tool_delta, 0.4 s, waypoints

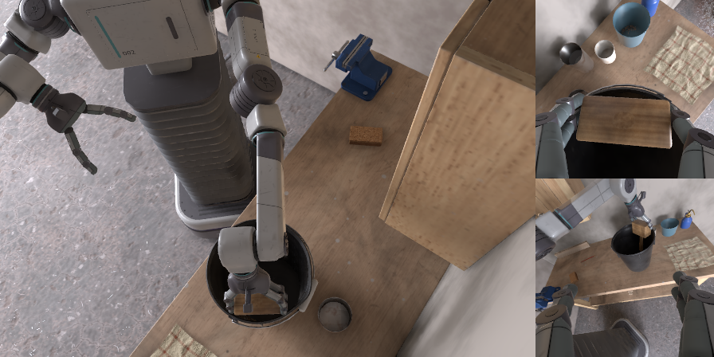R -453 877 518, 68 64 -36, -61 23 -76, 126, tips 0 -75 146, 12 74 147, -12 74 147. L -132 1097 177, 6 93 -36, -100 6 -2, 106, tips 0 63 146, 12 -61 147, -12 -61 146. Camera 1381, -9 90 42, 100 10 0

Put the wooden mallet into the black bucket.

R500500500500500500500 L499499498500501500485t500488501i500509501m500509502
